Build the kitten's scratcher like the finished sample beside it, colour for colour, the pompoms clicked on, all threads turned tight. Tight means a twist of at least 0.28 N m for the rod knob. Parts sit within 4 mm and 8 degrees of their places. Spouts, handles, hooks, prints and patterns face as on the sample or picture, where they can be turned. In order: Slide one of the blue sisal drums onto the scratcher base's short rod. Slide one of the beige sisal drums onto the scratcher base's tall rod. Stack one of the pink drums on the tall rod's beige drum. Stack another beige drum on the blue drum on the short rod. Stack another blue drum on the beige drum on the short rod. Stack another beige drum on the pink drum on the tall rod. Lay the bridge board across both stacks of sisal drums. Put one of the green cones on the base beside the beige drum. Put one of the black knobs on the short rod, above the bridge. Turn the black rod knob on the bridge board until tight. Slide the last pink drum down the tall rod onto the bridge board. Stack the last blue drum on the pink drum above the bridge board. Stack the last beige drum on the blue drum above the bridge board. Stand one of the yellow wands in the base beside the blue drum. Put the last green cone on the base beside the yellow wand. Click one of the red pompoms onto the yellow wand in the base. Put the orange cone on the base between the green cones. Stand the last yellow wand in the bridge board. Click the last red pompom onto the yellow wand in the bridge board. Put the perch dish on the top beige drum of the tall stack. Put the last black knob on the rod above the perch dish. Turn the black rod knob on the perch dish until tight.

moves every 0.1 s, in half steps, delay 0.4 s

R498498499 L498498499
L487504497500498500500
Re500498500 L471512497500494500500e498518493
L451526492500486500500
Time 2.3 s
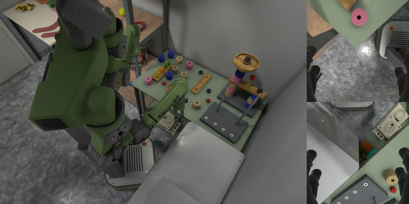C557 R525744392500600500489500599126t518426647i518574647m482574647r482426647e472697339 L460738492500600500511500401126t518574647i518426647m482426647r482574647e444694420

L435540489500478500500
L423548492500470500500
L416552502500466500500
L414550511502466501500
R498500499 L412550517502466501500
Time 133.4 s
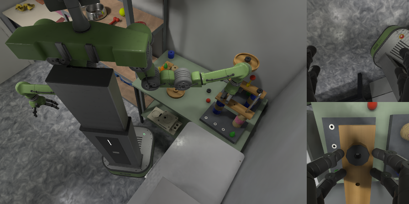C557 R606743417500600500556500583042t519471647i518530647m482528646r482471646e530694414 L300774415500600500591500541126t518574647i518426647m482426647r482574647e375721423

R490498518498378499500
R487498515498378499500
R484496513500378500500
R481498507500378500500
R480498504500378500500e482500500
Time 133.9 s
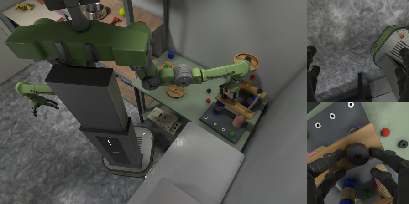C557 R606743422500600500454500589041t519472646i518529647m482529647r482471647e530689416 L299774415500600500591500541126t518574647i518426647m482426647r482574647e375722423

R479500500500378500500e482504500 Le500504500
R480498496500378500500e483502498
R482498493500378500500e484502497
R484498489500378500500
R485500487500378500500e487502494
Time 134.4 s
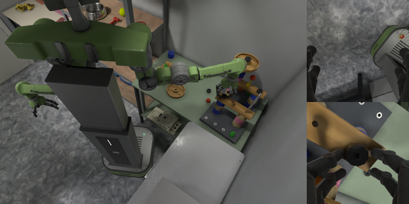C557 R602743424500600500400500501041t519472646i518529647m482529647r482472647e526686417 L299774415500600500591500541126t518574647i518426647m482426647r482574647e375722423

R487498484500378500500e490500494
R492498482499378502500e495502493
R497498482500378500500e500500494
R500500482500378500500e502498494
R503498484500400500500
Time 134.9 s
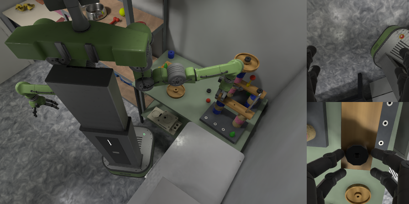C557 R598743422501600500452500412041t519472646i518529647m482529647r482472647e521687416 L299774415500600500591500541126t518574647i518426647m482426647r482574647e375722423

R502498491500444500500
R500498497500482500500
hold
hold
R499500502500504500500t500505500i500495500m500495500r500505500
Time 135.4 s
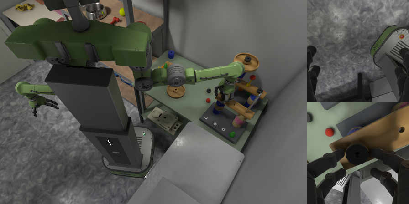C557 R598743418500600500545500411041t519472646i518529647m482529647r482472647e521686415 L299774415500600500591500541126t518574647i518426647m482426647r482574647e375722423

R499500504500514500500t500510500i500489500m500489500r500511500
R497498510500552500500t500511500i500488500m500488500r500512500
R494498516500594500500t500503500i500498500m500498500r500502500
R497500519500618500500t500513494i500479491m500484492r500516492
R500500518500624500500t500527487i500460478m500467481r500533481
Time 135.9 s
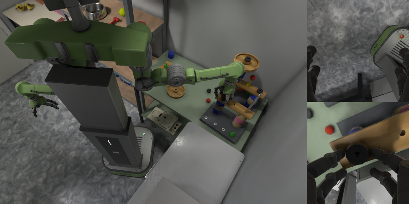C557 R598743418500600500547500412039t519473646i518528647m482528647r482473647e521686415 L299774415500600500591500541126t518574647i518426647m482426647r482574647e375722423

R506500518500624500500t500535479i500450466m500459471r500541471
R510498516500624500500t500535480i500452468m500472480r500528480
R512496513500624500500t500537480i500449467m500470480r500530480
R513496509500624500500
R513496506498624499500i500449466
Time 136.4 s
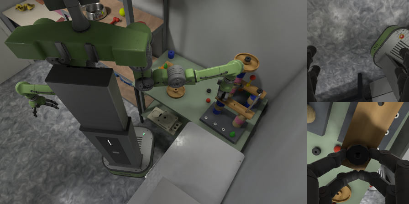C557 R598743422500600500462500408028t518479646i518522646m482505640r482495640e521690416 L299774415500600500591500541126t518574647i518426647m482426647r482574647e375722423

R514498502498624499500
R515496497501624498500
R515496495501624498500
R513498490500624500500
R510496488500622500500
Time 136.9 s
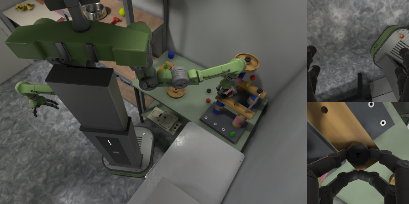C557 R602744425500600499400500491027t518479646i518522646m482505640r482496640e526694417 L300774415500600500591500541126t518574647i518426647m482426647r482574647e375722423

R507496485500624500500
R503498484500624500500
R499498483500624500500
R496498483500624500500
R493498484500624500500
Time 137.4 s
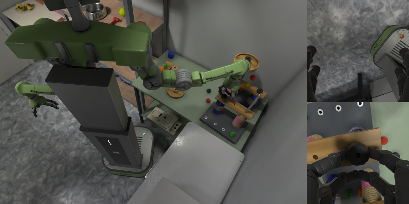C557 R606744422500600500446500584027t518479646i518522646m482505640r482496640e531698417 L300774415500600500591500541126t518574647i518426647m482426647r482574647e375722423

R489496485500624500500
R485498487500624500500
R484498491500624500500
R481496494500624500500
R480498499500624500500
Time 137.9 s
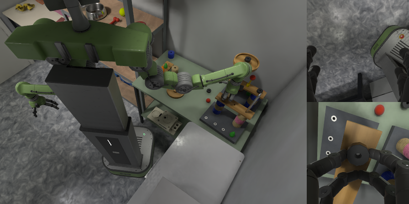C557 R606744418500600500550500587027t518479646i518522646m482505640r482496640e532703415 L299774415500600500591500541126t518574647i518426647m482426647r482574647e375722423

R480498502502622501500
R480498504502616501500
R488498505500576500500
hold
hold
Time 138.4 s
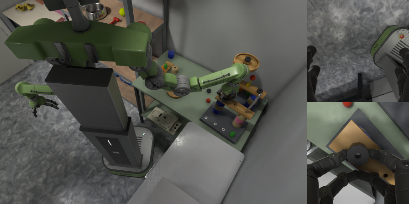C557 R602744416500600500600500496027t518479646i518522646m482505640r482496640e530708414 L299774415500600500591500541126t518574647i518426647m482426647r482574647e375722423

hold
R499496502500502500500t500520492i500470488m500483491r500517491
R499496502500506500500t500501500i500499500m500499500r500501500
R499498502500506500500t500499500i500501500m500501500r500499500
R499498502500498500500t500499500i500501500e496490499 Le500502500
R504498498500458500500t500499499i500501499m500501499r500499499
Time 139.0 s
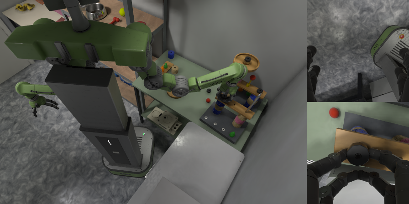C557 R600744416500600500589500454027t518479646i518522646m482505640r482496640e528709414 L299774415500600500591500541126t518574647i518426647m482426647r482574647e375722423

R511498496500412500500t500498500i500502500m500502500r500498500
R515500495500388500500t500494500i500506500m500513503r500486503
R517500499501382498500i500506500m500516504r500483504
R516498503501382498500t500498500i500503500m500515504r500484504
R515498507500380500500i500499500m500510503r500490503
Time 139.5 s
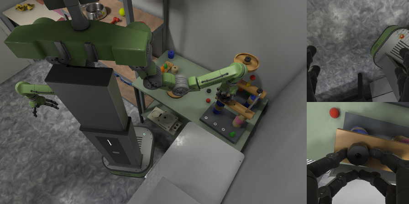C557 R600743416500600500592500460033t518476646i518525647m482508641r482493641e528707414 L299774415500600500591500541126t518574647i518426647m482426647r482574647e375722423

R514498512500382500500
R508498515500382500500m500503501r500497501
R506498518500382500500
R503498518500382500500
R500498518500382500500m500501500
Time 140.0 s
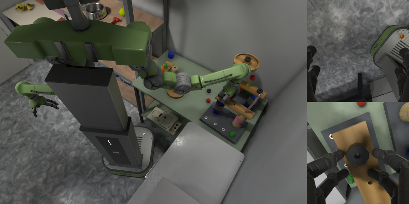C557 R604743417500600500582500558043t518471646i518530647m482525646r482475646e531702414 L299774415500600500591500541126t518574647i518426647m482426647r482574647e375722423

R494498516500380500500
R491498516501382498500
R488498514501382498500
R485498514500380500500
R484498510500382500500
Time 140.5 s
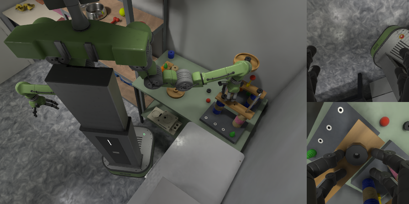C557 R606744421499600500491500600041t518472646i518529647m482528647r482472647e532698416 L299774415500600500591500541126t518574647i518426647m482426647r482574647e375722423

R481498507500382500500
R480500502500382500500
R480498499500382500500
R481498494500382500500
R481498492500382500500
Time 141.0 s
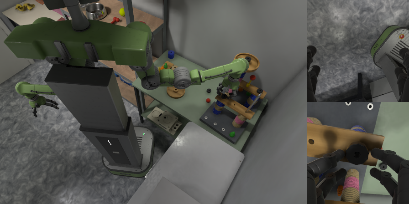C557 R604743424500600500409500541041t518472646i518529647m482528647r482472647e528695418 L299774415500600500591500541126t518574647i518426647m482426647r482574647e375722423

R484500489500382500500
R486498485500380500500
R492498482500380500500
R494498482500382500500
R499500483500390500500
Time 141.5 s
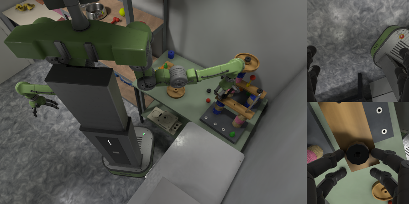C557 R599743424500600500419500442041t518472646i518529647m482528647r482472647e523692417 L299774415500600500591500541126t518574647i518426647m482426647r482574647e375722423

R499500489500428500500
R500498494500470500500
R498498499
hold
hold
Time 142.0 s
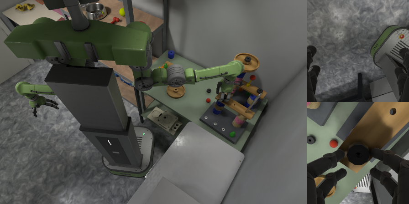C557 R597743420500600500508500400041t518472646i518529647m482528647r482472647e521688415 L299774415500600500591500541126t518574647i518426647m482426647r482574647e375722423

hold
hold
R499500502
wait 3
R498498499500502500500t501505500i500494500m500494500r500506500
R499498502500512500500t501510500i500489500m500489500r500511500
R498498509500550500500t500511500i500488500m500488500r500512500
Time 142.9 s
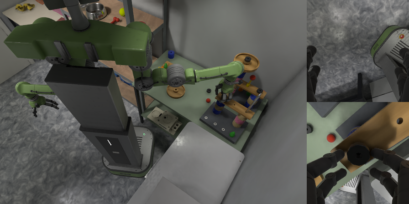C557 R597744420500600500521500402041t518472646i518529647m482528647r482472647e521687415 L299774415500600500591500541126t518574647i518426647m482426647r482574647e375722423

R498500514500590500500t500505498i500491497m500492497r500508497
R501502517500612500500t500518492i500470486m500476488r500524488
R504502517500616500500t500530483i500454472m500463475r500537475
R507498516500618500500t500535480i500451468m500465475r500535474
R510498513500616500500t500537480i500449467m500469479r500531478
R512498510500618500500t500536480m500470480r500530479
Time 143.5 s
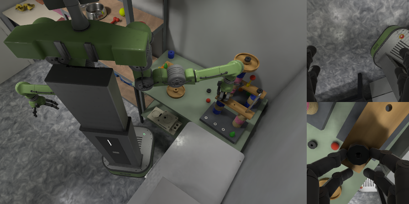C557 R597743421500600500489500401031t518478647i518525648m482517646r482484646e521689416 L299774415500600500591500541126t518574647i518426647m482426647r482574647e375722423

R515498507500616500500
R515498505501616498500m500470479
R514498502501618498500
R515498497500618500500
R514498493500618500500
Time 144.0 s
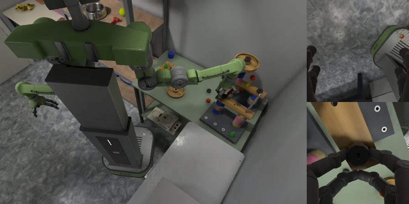C557 R601744424500600500405500468027t518479645i518522646m482505640r482495640e524693417 L300774415500600500591500541126t518574647i518426647m482426647r482574647e375722423

R511498491500618500500
R509498489500618500500
R506498487500616500500
R502498486500618500500
R499498486500618500500
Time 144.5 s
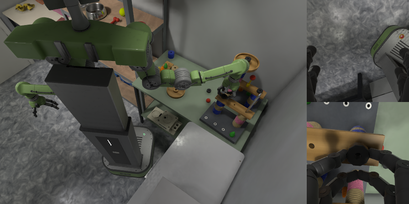C557 R605744423500600500424500565027t518479646i518522646m482505640r482495640e530697417 L299774415500600500591500541126t518574647i518426647m482426647r482574647e375722423

R495498485500618500500
R493498486500616500500
R489498488500618500500
R486498488500616500500
R484498491500616500500
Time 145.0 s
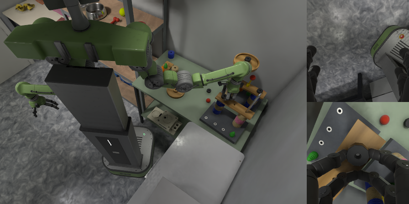C557 R606744419499600500517500599027t518479646i518522646m482505640r482495640e532700416 L299774415500600500591500541126t518574647i518426647m482426647r482574647e375722423

R483498496500618500500
R480498499500618500500
R480498502500618500500
R482498506500610500500
R488498505500570500500
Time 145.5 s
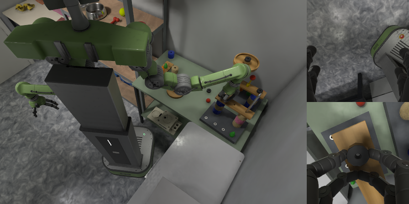C557 R603744416500600500593500537027t518479646i518522646m482505640r482495640e531705414 L299774415500600500591500541126t518574647i518426647m482426647r482574647e375722423

R495498503500528500500
hold
hold
R499498502500502500500t501528487i499459478m500476485r500524485
R499498502500506500500t500510497i500484495m500491496r500509496
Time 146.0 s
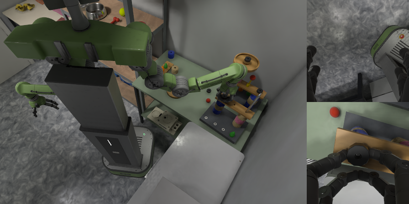C557 R600744416500600500590500456027t518479645i518522646m482505640r482495640e528710414 L299774415500600500591500541126t518574647i518426647m482426647r482574647e375722423

R499498502500506500500t500499500i500500501m500500501r500500501
R499498502500498500500t500499500i500501500m500501500r500499500e497488500 Le500502500
R504500498500458500500t500499499i500501499m500501499r500499499
R511500496500414500500t500499499i500501499m500501499r500499499
R515500497500388500500t500495500i500504500m500508501r500492501
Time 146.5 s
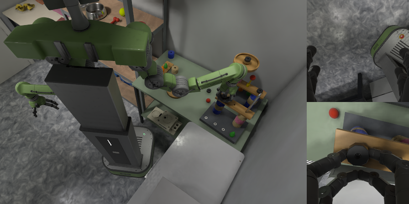C557 R600744416500600500588500453029t518478646i518523647m482505641r482494641e528710414 L299774415500600500591500541126t518574647i518426647m482426647r482574647e375722423

R517498502500382500500t500493501i500505500m500515504r500485504
R517498504500380500500i500503500m500516504r500484504
R515496507500382500500t500499501i500501500m500513504r500488504
R512496510500382500500t500502500i500499500m500508502r500493502
R510498513500382500500r500496501
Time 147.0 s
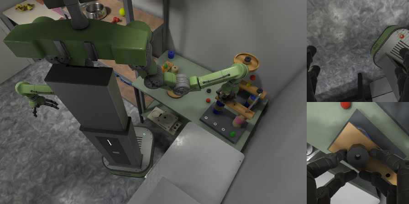C557 R602744416500600500599500510038t518473646i518527647m482511641r482488642e529706414 L299774415500600500591500541126t518574647i518426647m482426647r482574647e375722423

R507498516501382498500
R503498518501382498500r500498500
R497498519500382500500m500501500
R494498516500382500500
R491498516500382500500
